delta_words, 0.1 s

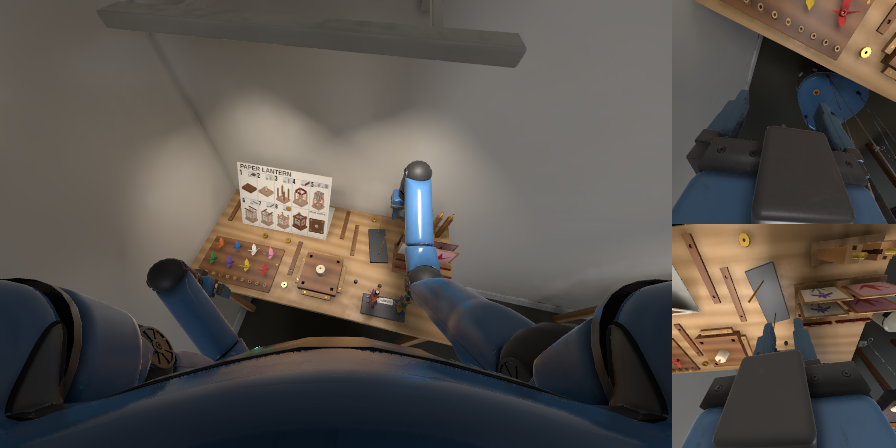R 239 701 479, -1 100 0, 99 0 -14, 28. L -395 711 193, -8 99 9, 100 8 0, 94. Base. Camera 927, 0 84 54, 100 0 0

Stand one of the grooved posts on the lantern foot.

R right 47 up 11 away 22 cw 2 B500500500
